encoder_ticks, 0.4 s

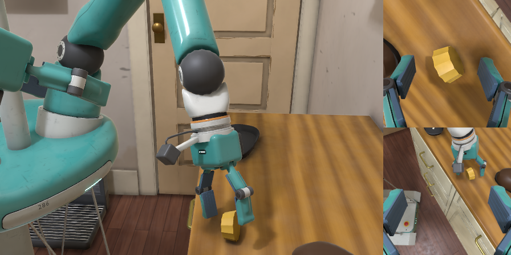R joints 7 18 91 37 78 66, 480 -140 286, 2 83 -55, 99 5 11, 96. L joints -15 42 100 -35 23 117, 580 46 42, 36 -20 -91, -89 22 -39, 76. Torso joints 537. Camera 864 -416 448, -55 72 -42, 80 60 -1
2131,2249,3079,2471,2938,2804,96,1874,2528,3189,1653,2306,3382,76,537

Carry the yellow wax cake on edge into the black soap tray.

2130,2249,3079,2471,2938,2804,96,1923,2527,3176,1932,2290,3253,76,537
